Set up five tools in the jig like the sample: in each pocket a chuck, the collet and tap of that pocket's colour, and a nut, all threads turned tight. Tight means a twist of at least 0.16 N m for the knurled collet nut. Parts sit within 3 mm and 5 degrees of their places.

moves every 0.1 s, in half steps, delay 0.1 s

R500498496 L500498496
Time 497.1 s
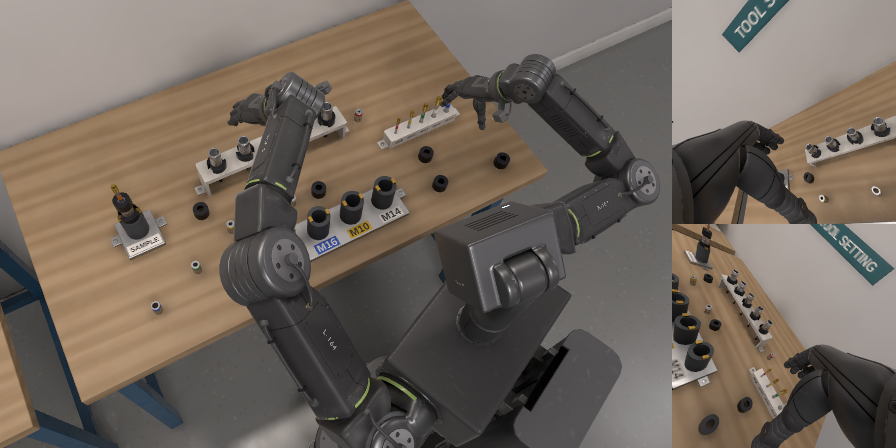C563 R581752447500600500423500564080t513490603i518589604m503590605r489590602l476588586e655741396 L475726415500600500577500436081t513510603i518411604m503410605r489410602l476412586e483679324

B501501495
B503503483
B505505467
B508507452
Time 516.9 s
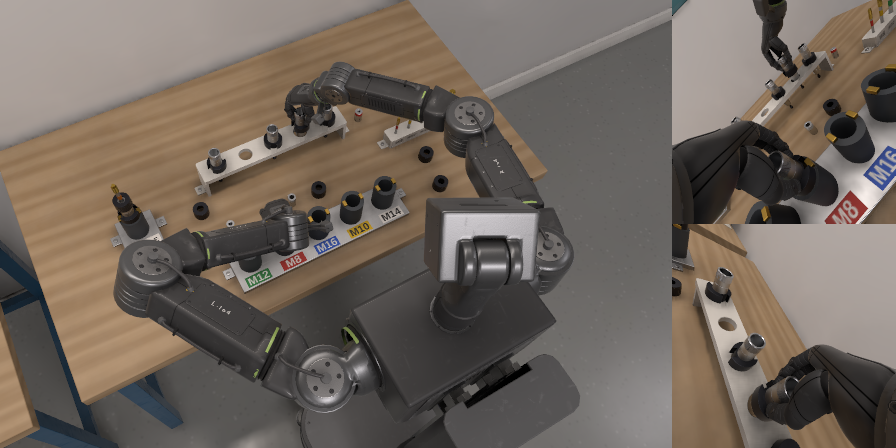C563 R491783468500600500415500552020t513521604i520553605m505553605r492535547l482535543e577727421 L484789396500600501533501406024t512479604i520442605m506442606r491464547l482465543e436712332

R519390471e533438506 L495436504500502500500t501508500i500492500m500492500r500501503l500501503
R533412447 L482418518500506500500t500510500i500490500m500491499e498448472
R547436425 L465418538500512500500i500493500r500501506l501502505e498448470
R557454410 L444432561500516500500m499497500r500501504l500500503e498460477
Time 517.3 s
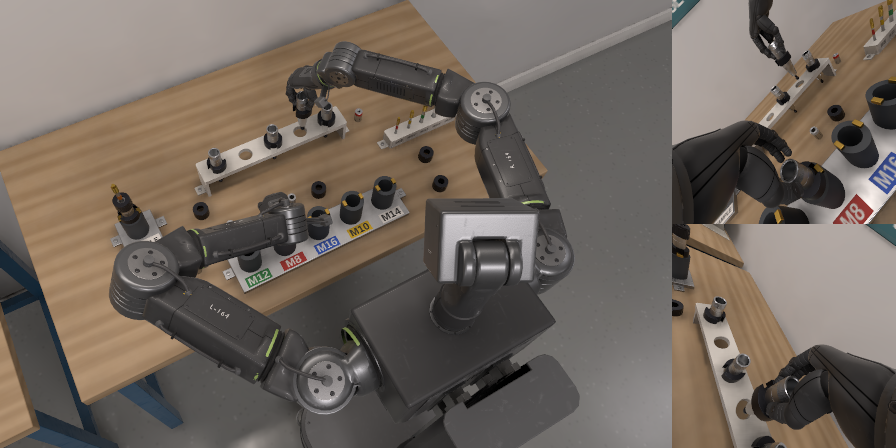C563 R494767464500600501415500552019t513521604i519554605m505554605r491536547l482535543e585717423 L482780397500600501531501405040t513487604i520434605m506433605r491465550l481466545e436705328

R562468404 L429452578500520500500m499499500r500500503e501478489
R563478402 L416468590500520500500i499499500r500500502l500500501e504490502
R562484399 L412478594502520501500e506500514
R563488398 L412484594502520501500r500500502e511510528
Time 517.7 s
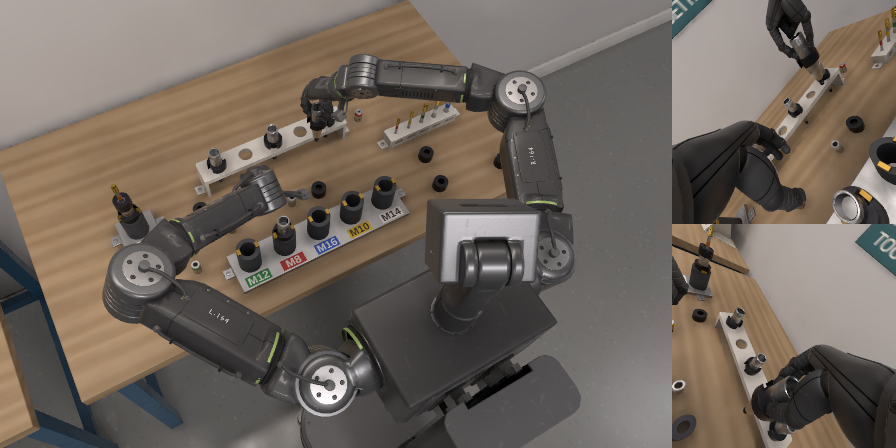C563 R503762449500600501415499552019t513521604i519554605m505554605r491536547l482535543e599712423 L471772410500600499521499402045t512489604i520432605m505432605r491466554l481466548e436702328

R563490398 L412490594502520501500l501500501e514518539
R565494398 L412494594502520501500e517530547
R565498398 L412500594502520501500r500501501e519546555
R563504398 L411506596502520501500l500501501e526558563
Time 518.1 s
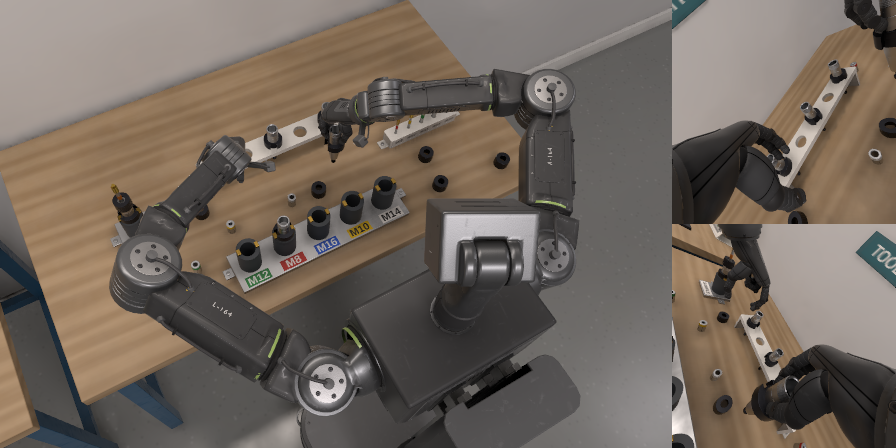C563 R513761433500600501415499552019t513521604i519554605m505554605r491536547l482535543e611710421 L456771426500600499509499400045t512489604i520432605m505432605r491466555l482466549e439706334

R555512409 L421514585504520502500
R543522428t501524491m499486493 L437524567504516502500
R530526450 L458530544502510501500
R517524471498500499500 L477530522502506501500
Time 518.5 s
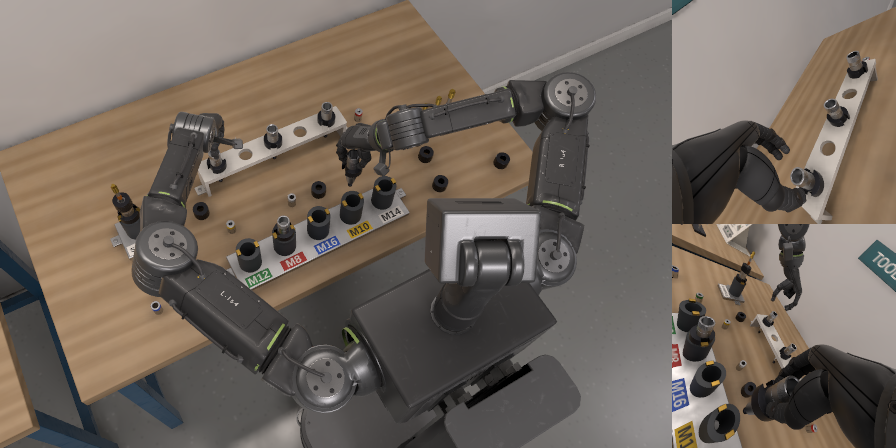C563 R522763420500600501415499552019t513522604i519554605m504553605r491536547l482535543e617711420 L444773440500600499499499400045t512489604i520432605m505432605r491467556l482467550e443716344

R507518486 L490524506
R504510493 L498516499
L500508496
Rt500524491
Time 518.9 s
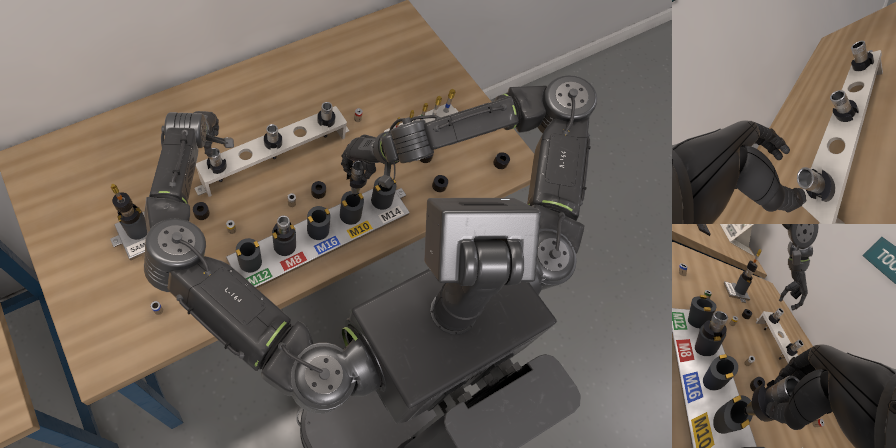C563 R523767417500600500415500552019t513522604i519554605m504553605r491536547l482535543e617713420 L442777442500600500497500400045t512489604i520432605m505432605r491467556l482467550e444719345

hold
hold
L502500496
hold
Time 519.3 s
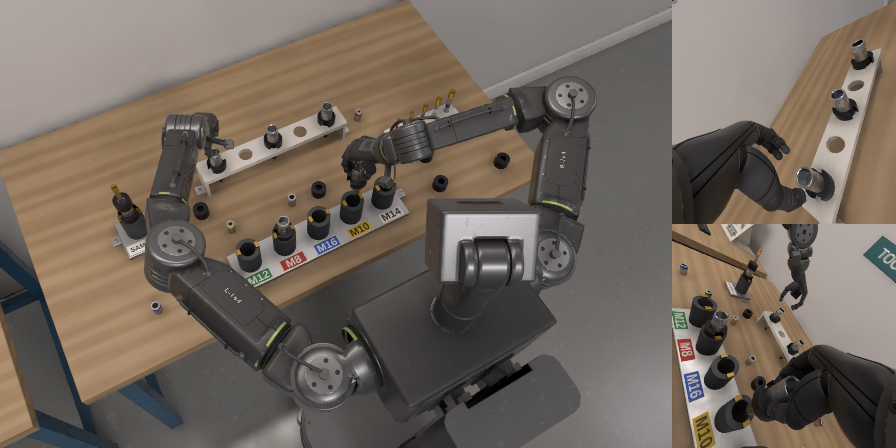C563 R523767417500600500415500552019t512522604i519554605m504553605r491536547l482535543e617713420 L442777442500600500497500400045t512489604i520432605m505432605r491467556l482467550e444719345

hold
hold
R499496497
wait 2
R499496497
Rt500524491m501486493
hold
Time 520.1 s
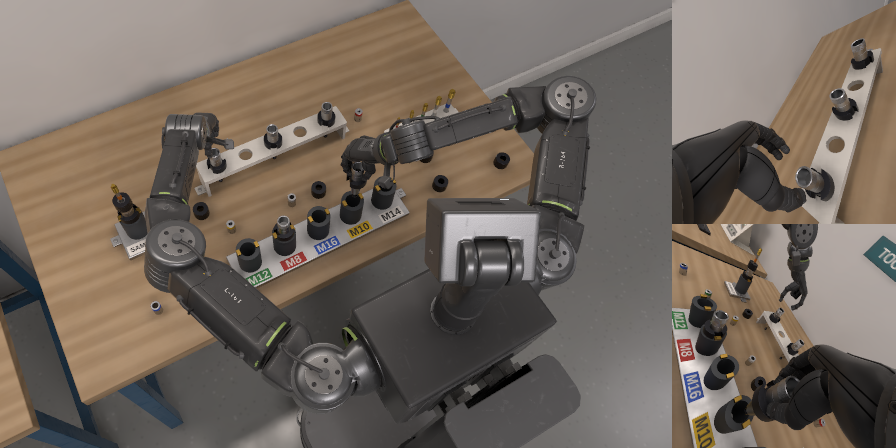C563 R523767417500600500415500552019t512522604i519554605m504553605r491536547l482535543e617713420 L442777442500600500497500400045t512489604i520432605m505432605r491467556l482467550e444719345

hold
R500504496499496502500 L504516497t500495500i500505500m500505500
R498516495499492502500 L504536497
R498536495499490502500 L503556499t500495500i500505500m500505500
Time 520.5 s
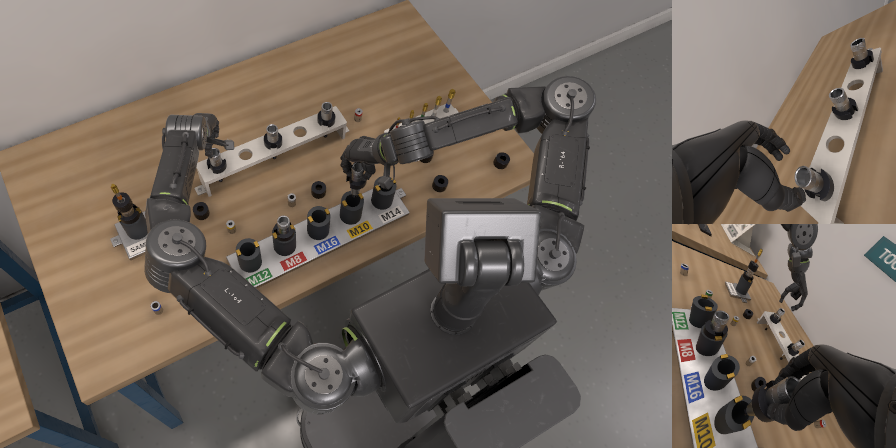C563 R523769417500600500414500551019t511521604i519553605m505553605r491536547l482535543e617714420 L442780442500600500497500400038t512486604i520435605m505435605r491467556l482467550e444720345

R497554496499490502500 L503564499t500496500i500505500m500505500
R499568497 L501562498t500496500i500505500m500505500
R500572496 L502552496t500496500i500505500m500505500e512526513
R502566496500498500500 L502534496t500496500i500505500m500505500e510520512
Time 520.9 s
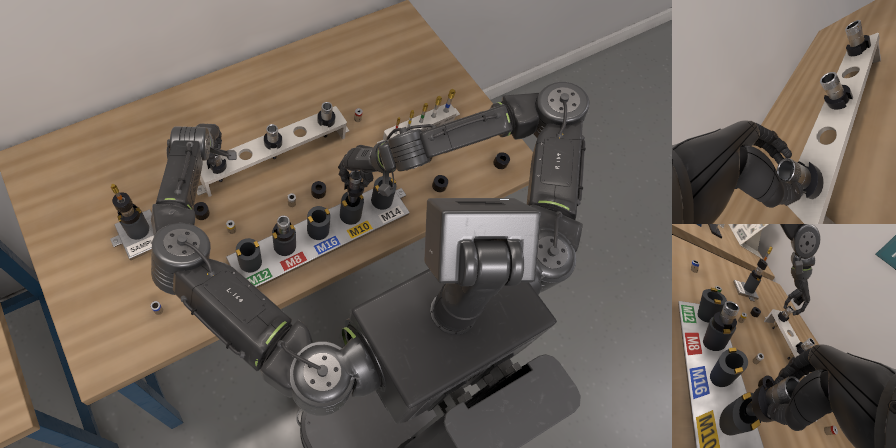C563 R522779417499600499412500547019t511521604i519553605m505553605r491536547l482535543e616720421 L442790442500600500497500400028t513482605i520441605m505441605r491467556l482467550e445726347

R502556496 L503520495t500496500i500505500m500505500
R502542496 Lt500501500i500505500m500505500
R500530496 L502504496t500501500i500505500m500505500
R502520496 Lt501494499i500502499m500502499
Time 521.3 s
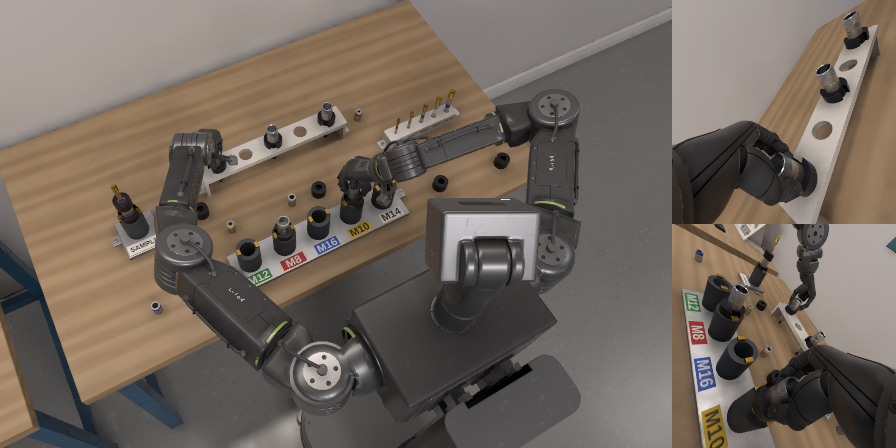C563 R522788417499600499412500547019t511521604i519553605m505553605r491536547l482535543e615724421 L442792442500600500497500400024t512482605i520446606m505446606r491467556l482467550e445727347

R501512498 L502500496t502483496i499506498m500506497r500500498l501500498
R502506496 Lt503474492i499510496m500510495
Lt503473491i498512496m500512495r500500497
Lt503473490i498513495m499513494l501500498
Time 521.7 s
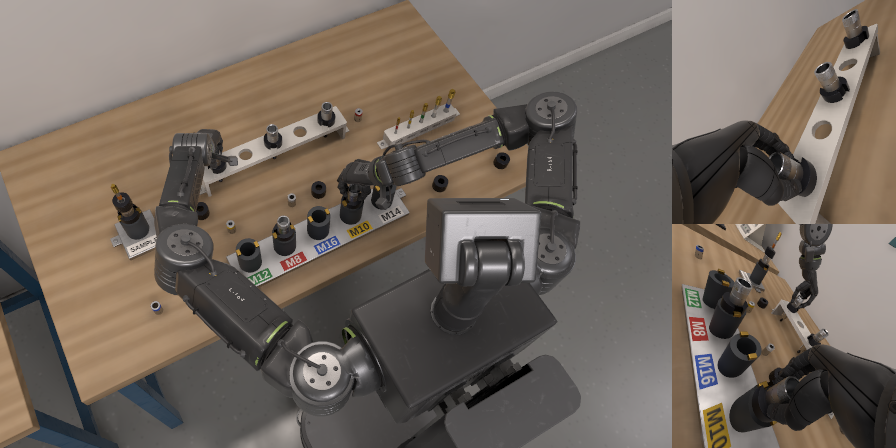C563 R522790417499600499412500547019t512521604i519553605m505553605r491536547l482535543e615726421 L442793442500600500497500400020t512479604i520447605m506446605r491467554l482467548e445727347

Lr500500497
Rt502525491i499489496 Li498513496l501500498
Lr500500498l500500498
R501500498t501513497i499495498m500493497 L502486496m500512495r500500498l500500498
R499500497500498500500t499500500i499500500m500499500 L502464496
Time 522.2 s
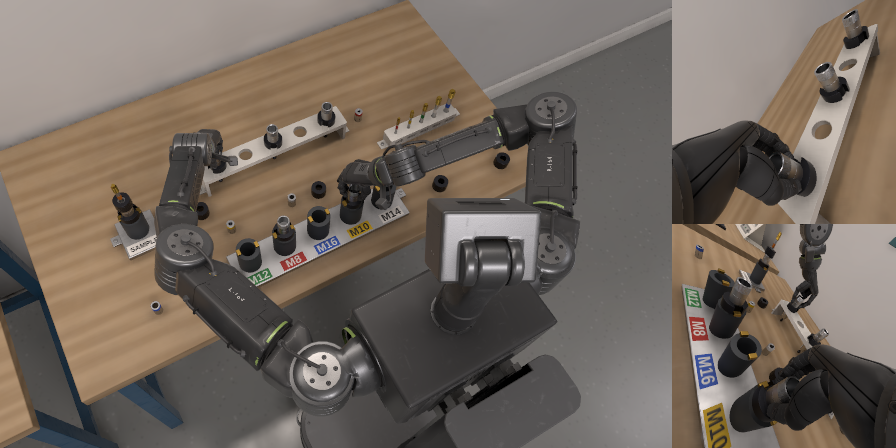C563 R522790417499600499412500547019t512521604i520553605m505553605r491536547l482535543e615726421 L442793442500600500497500400019t512478604i520447605m504446605r492467551l482467545e445727347

Rt500499500i500501500m500501500 L501436498r500500498l500499498
R502498496t500499500i500502500m500502500 L501406498
R502482496t500499500i500502500m500503500 L502388492e493444492
R502456496t500498500i500503500m500503500 L506380488500504500500t502475491i498514495m500513494r500499499l500499499e493440487
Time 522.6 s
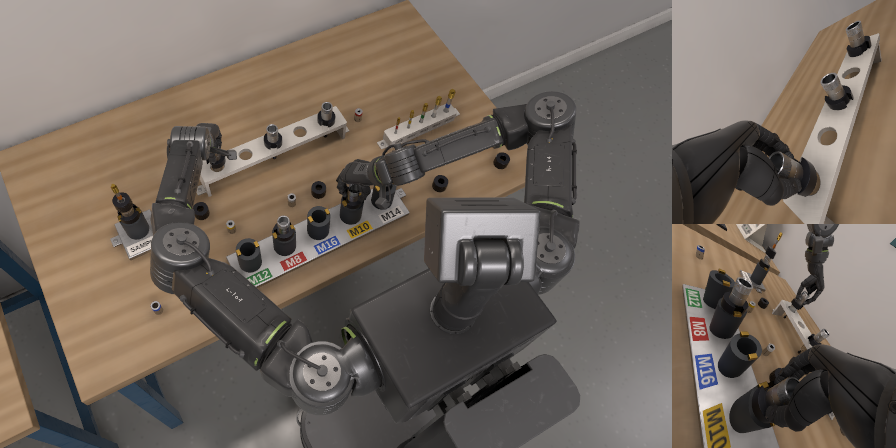C563 R522790417499600499411500546024t512518604i519555605m505555605r491536547l482535543e615725421 L442783442500600500497500400019t513478604i520446605m504446605r492467549l482466543e444721345

R498432508502508501500t500493500i500509501m500509500r500500501l500499502 L514390469500508500500e483442471
R494416530502520501500t501491500i500512500m500512500r500498505l500499503 L524410440500512500500e468450448
R487418556500532500500t501494500r500499504l501498504 L532434415500516500500e458456427
R478436583500540500500m500505500l500499502 L537452400500518500500r500499499l500499500e457464417
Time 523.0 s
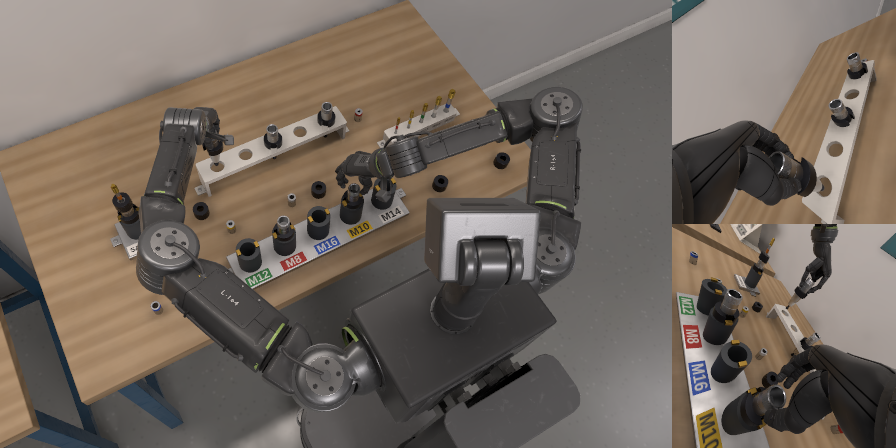C563 R522779420499600500414499552041t512511605i519565606m505566605r491534550l481534545e615719421 L444767437499600500493500400019t513478604i520446605m504446605r492466548l482466543e439711337

R473456603501546498500i501502500r500500502l501498503 L541466393499518497500e459472412
R473472614501550498500 L544476392499518497500e464482412
R472480621503552499500r500500502 L545484390498518499500e468488412
R472486622502552501500r500500502l500500501 L545486388498518499500r500499500e471498411
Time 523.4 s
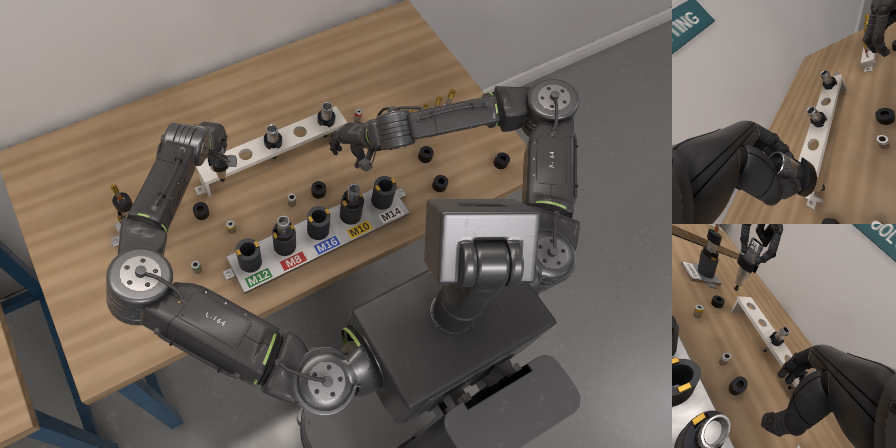C563 R517772437500600499430501571045t513510604i520568605m505568605r491534553l482532549e608716422 L450762420500600501483501401019t513478604i520446605m504446605r492465547l482465543e433707322

R472490622503552499500 L546490387498520499500e476500414
R472496622503552499500r500500502l500501501 L546494387498520499500e479506413
R472500621503552499500 L545498388498520499500e484508413
R472506622504552500500 L545504388498518499500
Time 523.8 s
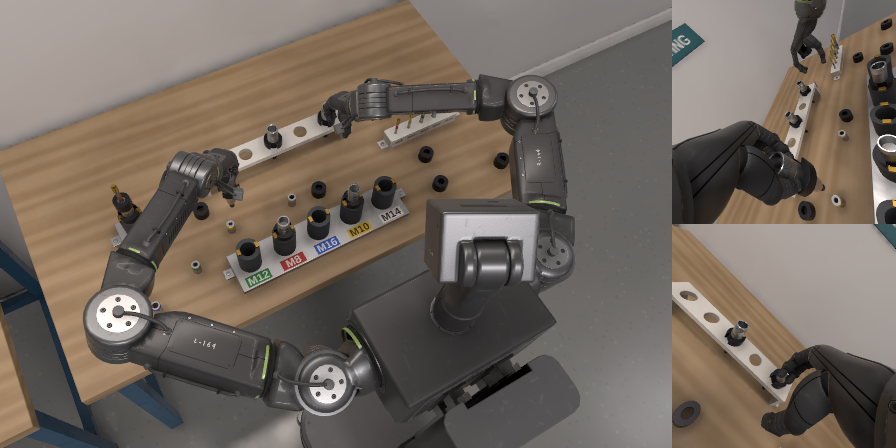C563 R512771457500600499453501588045t513510604i520568605m505568605r491534555l482533550e596716423 L457761403499600501473501404019t513478604i520446605m504446605r492465547l482465543e429708307

R475514611504548500500 L541512402498516499500
R482520589504540500500 L533520422498514499500
R490526560502528501500 L524524447498510499500
R496528534 L514524471
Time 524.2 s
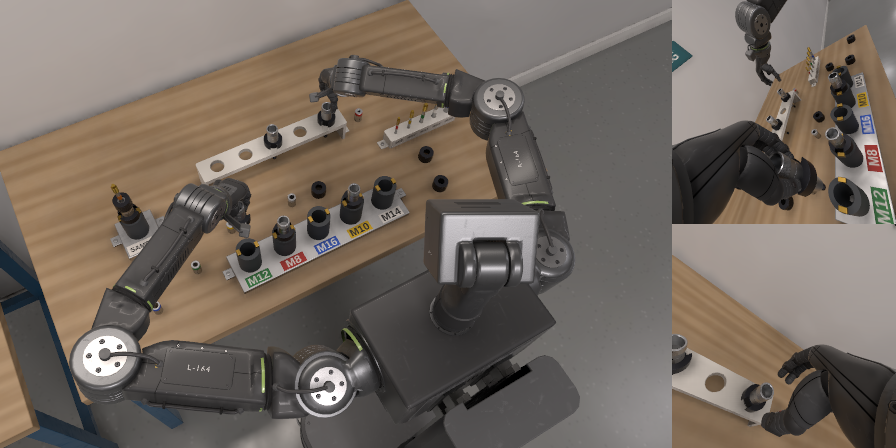C563 R508773474500600499477501597045t513510604i520568605m505568605r491534555l482533550e583720422 L463764388499600501465500406019t513478604i520446605m504446605r492465547l482465543e428711296

R502524514 L509518487
R503516504
R503508499 L504502497
L504498497
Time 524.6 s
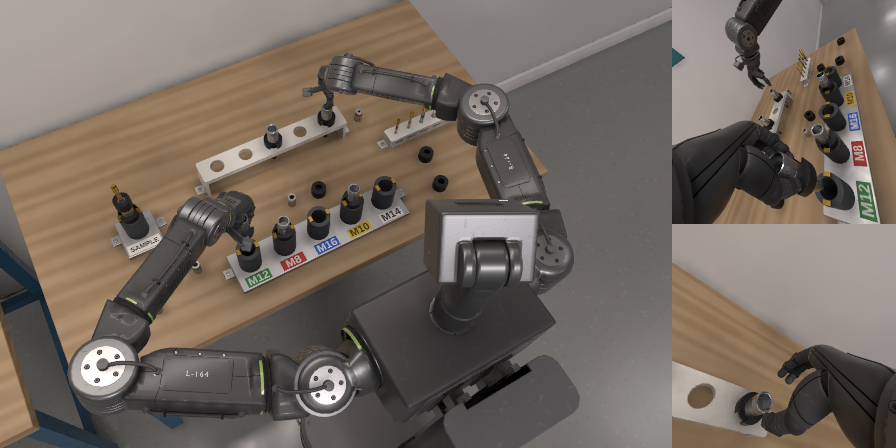C563 R507777477500600499482501598045t513510604i520568605m505568605r491534555l482533550e581722422 L464767386500600500463500407019t513478604i520446605m504446605r492465547l482465543e427712295

Lt501475491r499499499
hold
hold
hold
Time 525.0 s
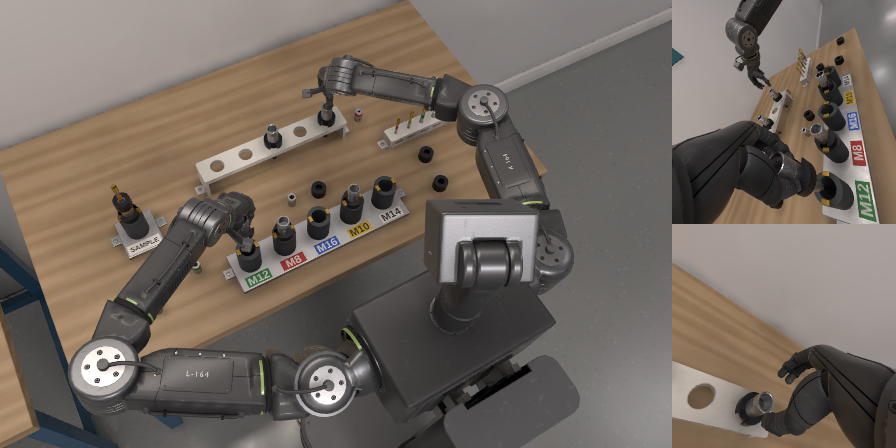C563 R507777477500600499482501598045t513510604i520568605m505568605r491534555l482533550e581722422 L464768385500600500463500407019t512478604i520446605m504446605r491464547l482465543e427712295

hold
R507498499 L505494498
hold
hold
hold
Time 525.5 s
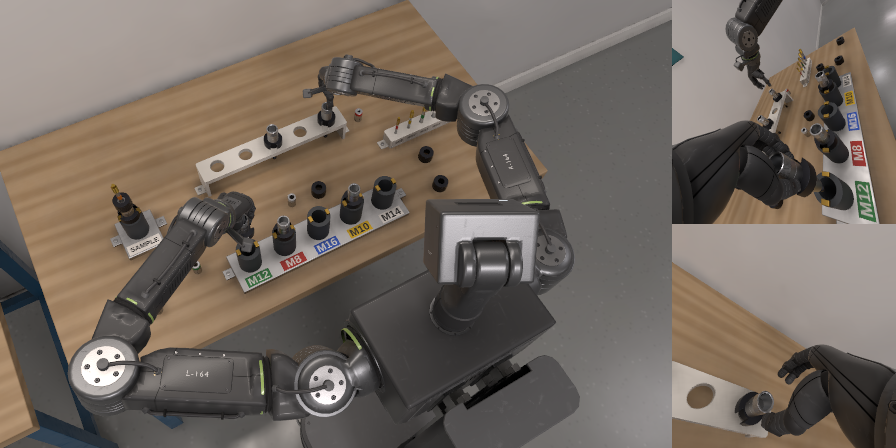C563 R507777477500600499482501598045t513510604i520568605m505568605r491534555l482533550e581722422 L464767385500600500463500407019t512478604i520446605m504446605r491464547l482465543e427712295

hold
R505516498t500503500i500497500m500497500e494506499 L503504499501502498500
R505536498t500505500i500495500m500495500e492512498 L503516499
R505556498t500505500i500495500m500495500 L504536497502502496500
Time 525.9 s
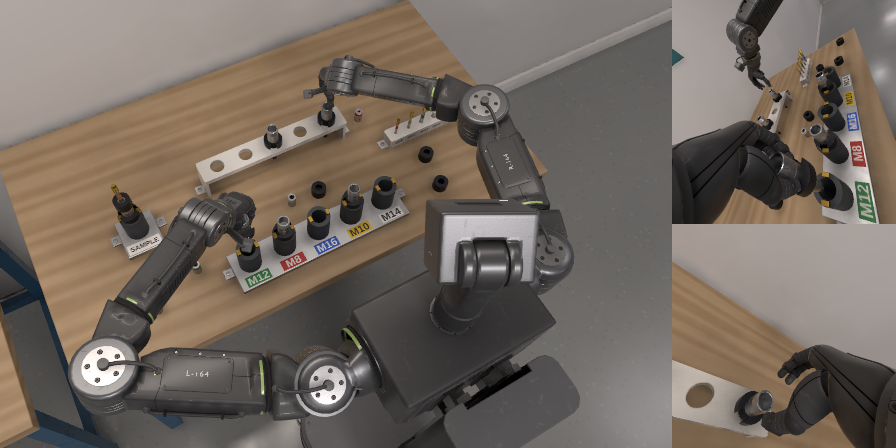C563 R508779477500600499482501598041t513512605i520566605m505566605r491534555l482533550e581723422 L464769385501600500463500407019t512478604i520446605m504446605r491464547l482465543e427713296

R504566500t500505500i500495500m500495500 L505552498502502496500
R504562500t500504500i500495500m500495500 L505566498e497518514
R504552500t500504500i500495500m500495500 L504572497501502498500e498518517
R504536497t500504500i500495500m500495500 L504566497e499518520
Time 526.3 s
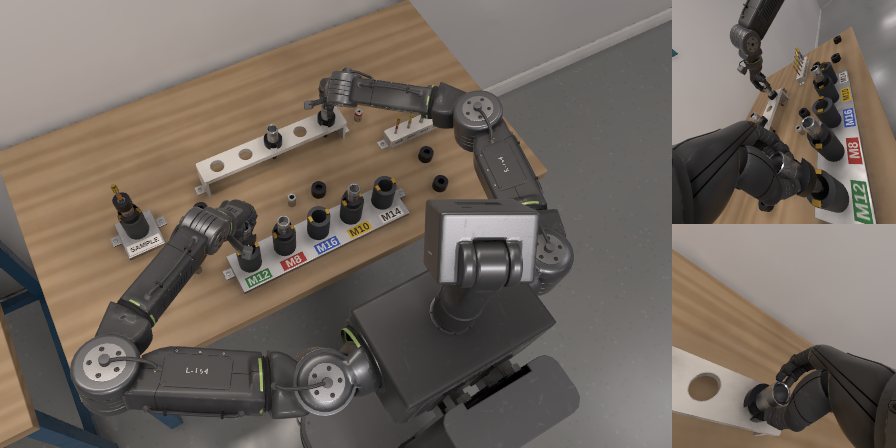C563 R508790478500600499482501598029t513517605i520559605m505560605r491534555l482533550e580728422 L464779386502600501462502408019t512478604i520446605m504446605r491464547l482465543e427716297

R504520497t500504500i500495500m500495500 L504556497e499514520
R504508497t500505500i500495500m500495500 L504540497e499512515
Rt500499500i500495500m500495500 L504530497
Rt500499500i500499500m500494500 L504520497
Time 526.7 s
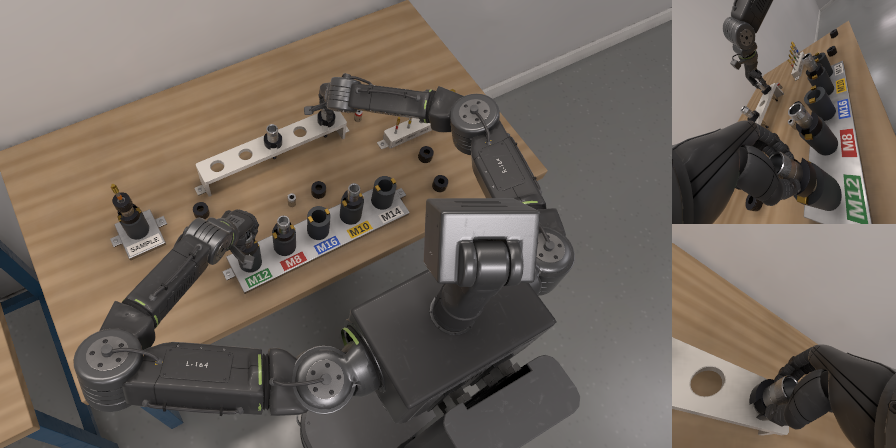C563 R508792477500600499482501598022t513519605i521555606m505554606r491534555l482533550e579729422 L464787385503600501461502408019t512478604i520446605m504446605r491464547l482465543e427718299

Rt500503499i499498499m500499499 L503512499
Rt501515497i499494498m500496498r500500499l501500499 L503504499
Rt502524493i498489497m500492496r500500497l501500498
Rt502522494
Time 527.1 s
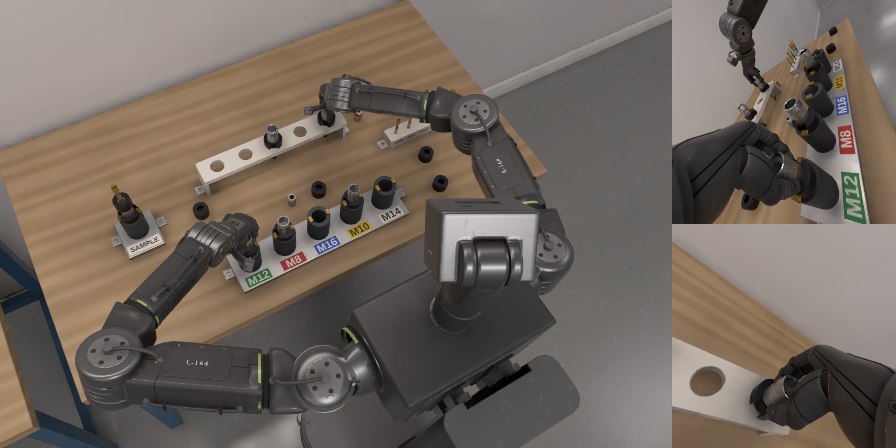C563 R508793477500600499482501598020t512521604i520555605m505553605r491534554l482533549e579729422 L464789385503600501462502408019t511478604i520447605m504446605r491464547l482465543e427719300

Rt502520494l501500498
Ri498488496r500500498l501500498
Rr500500498
R503486499r500500498l500500498 L504500497t501486497i499507498m501507498
R504466497 Lt500499500i500500501m500501500
R504436497t503521493m499491496r500500498l500500498 Lt500501500i500499500m500499500
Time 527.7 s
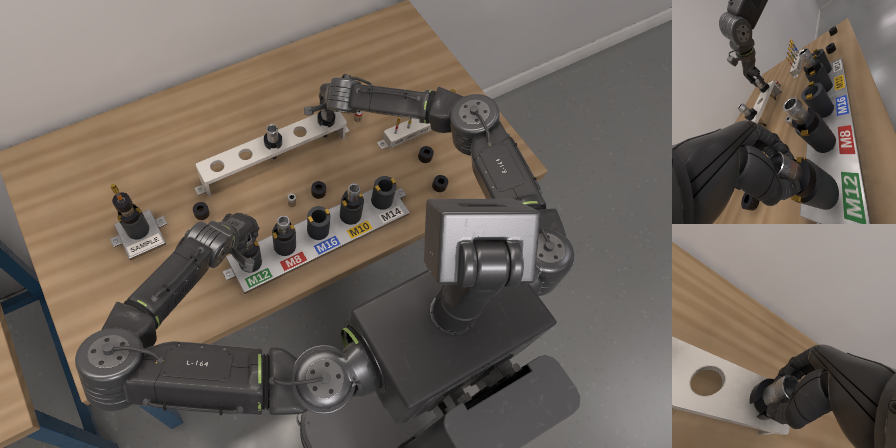C563 R508792477500600499482501598019t512521605i520554606m505552605r492534551l483533546e580728422 L464789385503600501462502408020t511479605i520447605m505446605r491464547l482465543e427719299

R504408497t503524492i498487496m499490495r500500498 L504498497t500501500i500498500m499498500
R503390495502504501500t503526490i498486495m500489494r500501498l500501498 L504484497t500501499i500498499m500498499
R506384492502508501500t503527490i498485495m500488495r500501498 L504462497t500502500i500497500m500497500
R515394479500516500500e512444499 L504436509500496500500t501507500i500491500m500492500r500501503l500502502
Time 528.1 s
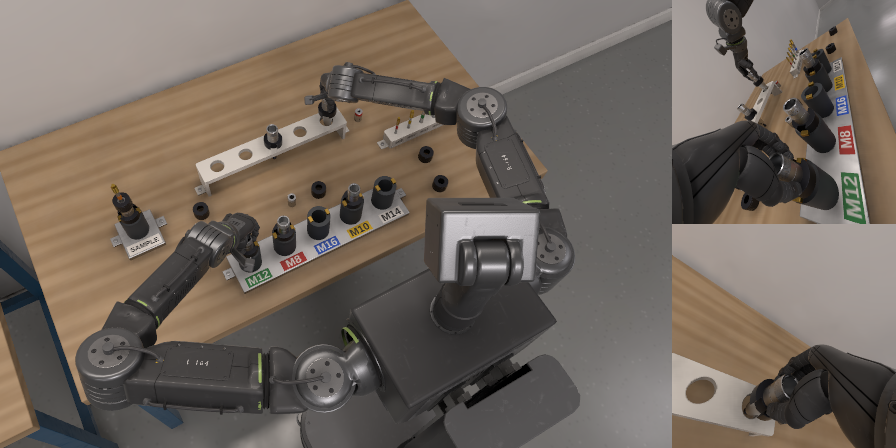C563 R508779477500600500483500598019t512522604i520555606m505552605r492534549l482534544e582721422 L464788385503600501462502408025t511482604i520444605m504444605r491464547l482465543e427719299

R530412459500524500500r500501499l500501499e519434498 L508418529500490500500t501509500i500488500m501489500l500501502
R542434439500532500500e527426496 L511420557499484502500t501507500r500502506l500501503
R554452429500538500500e531422491 L516436589499476502500t501503500m501495500r500500504
R560466423498540499500e527422487 L520454611501472503500l501502503e523458615
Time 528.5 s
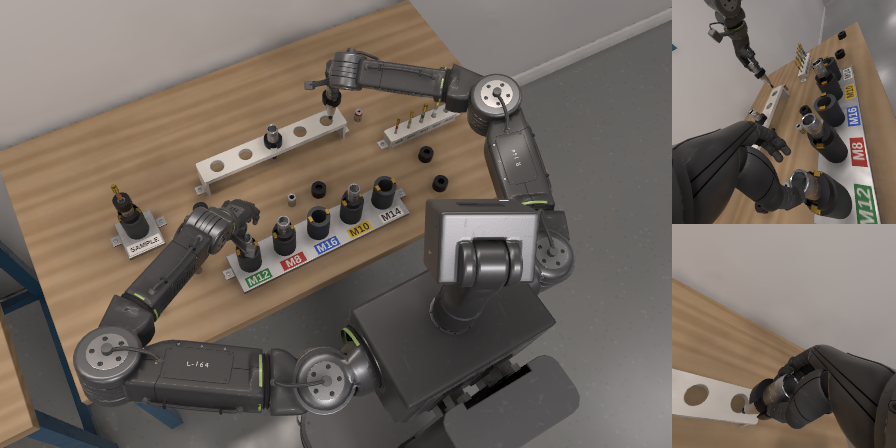C563 R512765471499600501496499600018t512522604i521554606m505552605r492535548l482535543e587710422 L465777391502600501467501406044t512490604i520433605m505433605r491466551l481466545e428714305

R561474419498540499500e524422483 L522470624501470503500r500500502l501501503
R562480417498540499500e517422480 L522478628501468503500
R563484415498540499500e513424475 L522486630502468501500
R564486414498540499500e505420469 L523490631502468501500r500500501l500500502
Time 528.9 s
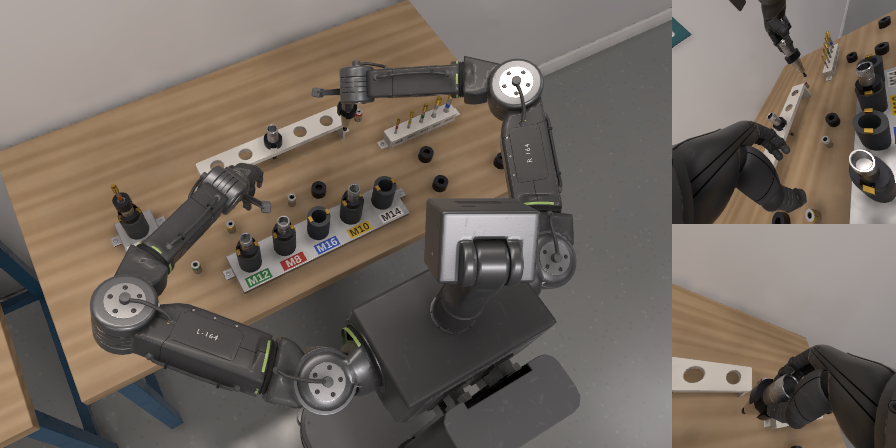C563 R521762458499600501518499598018t512522604i521554606m505552605r492535547l482535543e591697419 L468772411501600500483500401045t513490605i520432605m505432605r491466554l482467548e433708325

R562490413496540498500e498422465 L522492630502468501500
R564492414497542496500e492426462 L522496630501468503500
R563496415499542497500e489430461 L522498630503468504500r500501501
R563500415499542497500e484432456 L523502631503468504500
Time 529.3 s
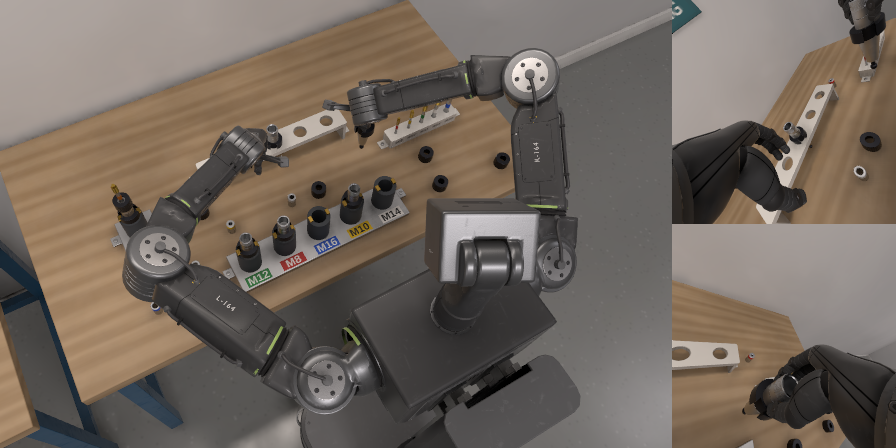C563 R531761445499600500539500592018t512522604i521554606m505552605r492535547l482535543e592685413 L471771433501600499501499400045t513490605i520432605m505432605r491466555l482467550e445709344

R561502415498540499500e480432452 L521508632504468502500
R557510423498538499500e473442455 L519514617504472502500
R544518439498530499500t504526490i497484494m500488494r500501499e465456462 L516522593504476502500
R530522459499522497500e465476476 L511526562504484502500
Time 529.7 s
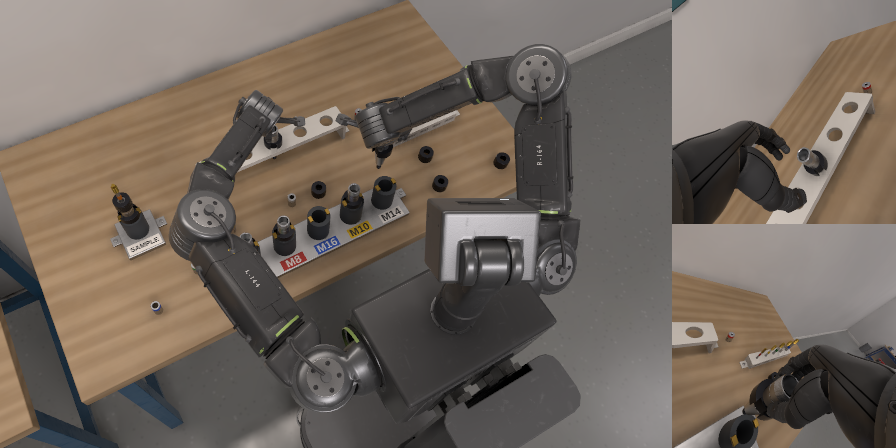C563 R540763432499600500557500582018t512522604i521554606m505552605r492535547l482535543e589675406 L474772454501600499517499402045t513490605i520432605m505432605r491466556l482467550e461714360

R516520477e472492488 L506528532
R505514489e481502497 L501522512
R503508495 L499514502502498501500
L499508497
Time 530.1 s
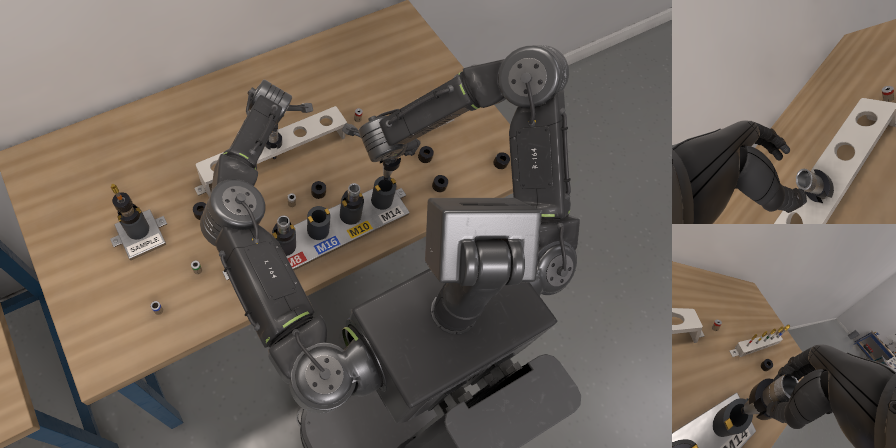C563 R543767429500600500563500578018t513522604i521554606m505552605r492536547l482535543e585674404 L475776460500600500523500403045t513490605i520432605m505432605r491466556l482467550e466718364

hold
hold
hold
R499496497
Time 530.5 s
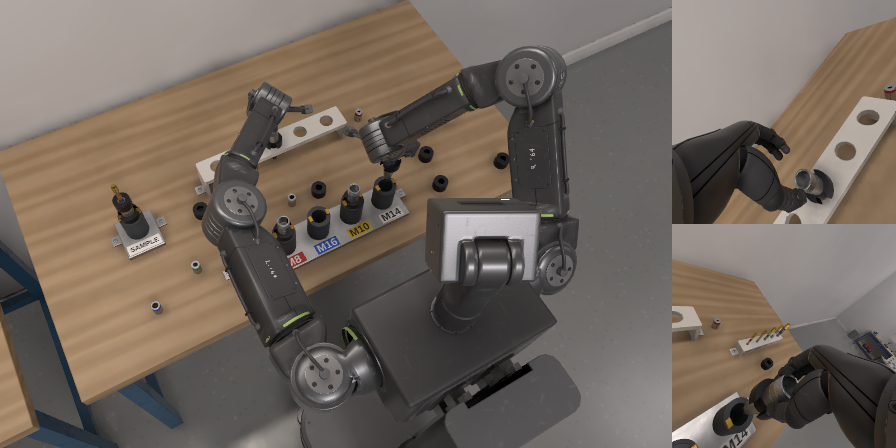C563 R543767428500600500563500577018t513522604i521554606m505552605r492536547l482535543e585674404 L475777460500600500523500403045t513490605i520432605m505432605r491466556l482467550e466718364

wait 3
R498494495 L499498493
hold
L497496492
R497496496
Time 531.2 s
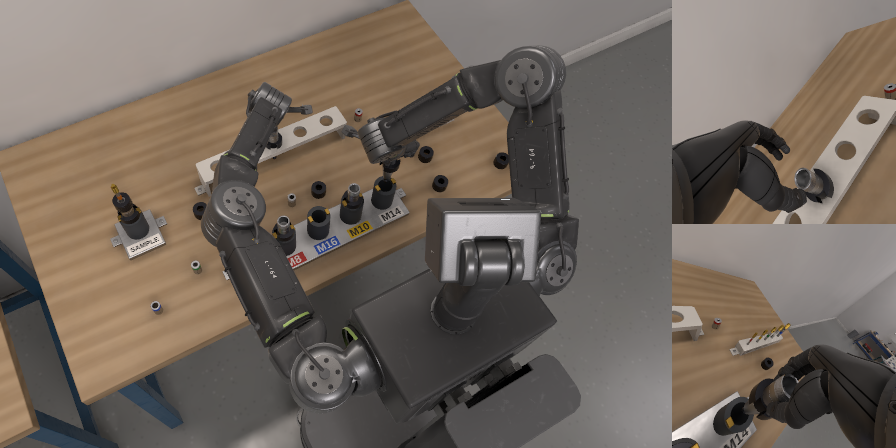C563 R543767428500600500563500577018t513522604i521554606m505552605r492536547l482535543e585674404 L475777460500600500523500403045t513490605i520432605m505432605r491466556l482467550e466718364

hold
L500498496
hold
L502500496t500498500i500502500m500502500
R502502496502502501500 L500514496t500495500i500505500m500505500
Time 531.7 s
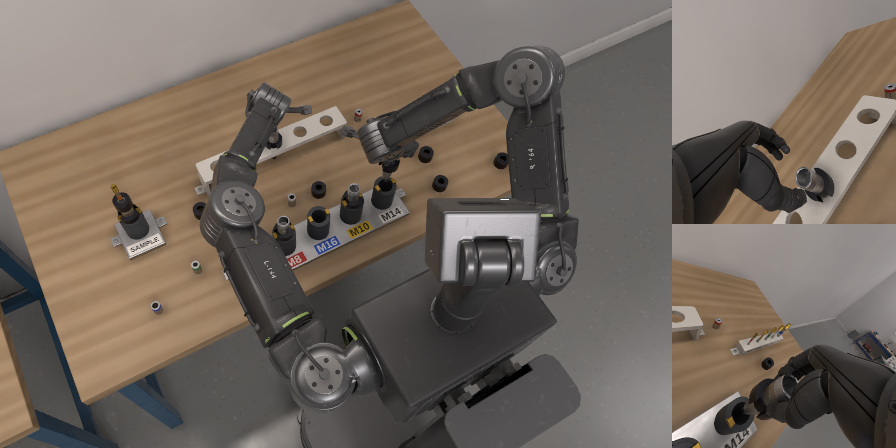C563 R543767428500600500563500577018t513522604i521554606m505552605r492536547l482535543e585674404 L475777460500600500523500403045t513490605i520432605m505432605r491466556l482467550e466718363

R501512494 L501532494t500495500
R502532492503502499500 L501552494t500495500i500505500m500505500
R502550492503502499500 L500564496t500496500i500505500m500505500
R501564494503502499500t505526490 L500562496t500496500i500505500m500505500
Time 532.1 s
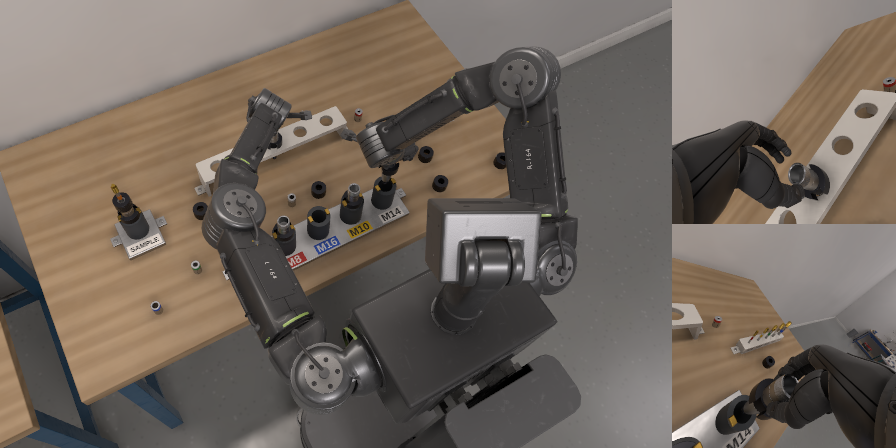C563 R543772428500600501564499577018t513522604i521554606m505552605r492536547l482535543e582676406 L475784459500600500523500403033t513484605i520438605m505439605r491466556l482467550e466722364

R502570496503502499500 L500554496t500496500i500505500m500505500
R502566496 L502538496t500496500i500505500m500505500
R502556496e483554529 L502522496t500495500i500505500m500505500
R502542496e494546526 Lt500495500i500505500m500505500
